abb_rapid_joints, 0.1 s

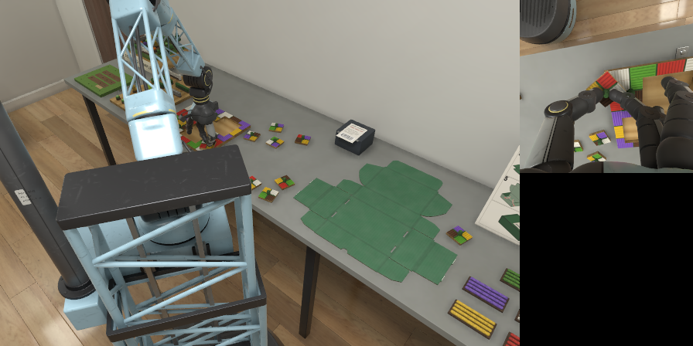R joints -3 47 -20 107 28 32 -56, 681 -138 74, -2 0 -100, 94 35 -1, 9, tips 0 -18 175, 30 100 173, 0 15 178, -30 100 174. Torso joints 578. Base. Camera -589 -61 999, 73 -17 -66, -24 -97 -2
MoveAbsJ [-2.8,47.3,-19.8,106.6,27.8,31.8,-55.9], vmax, fine, tool0;
g_MoveTo 9.0;
Set_thumb [0.0,-17.8,175.5];
Set_index [30.3,99.7,173.2];
Set_middle [0.0,14.5,177.8];
Set_ring [-30.3,100.4,174.2];
Set_torso [577.5];
Set_base [0.0,0.0,0.0];

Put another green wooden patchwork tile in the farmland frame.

MoveAbsJ [-1.7,49.8,-15.6,98.8,21.1,34.5,-67.4], vmax, fine, tool0;
g_MoveTo 0.0;
Set_thumb [0.0,-10.2,172.6];
Set_index [30.3,95.7,176.2];
Set_middle [0.0,3.5,173.7];
Set_ring [-30.3,98.0,175.3];
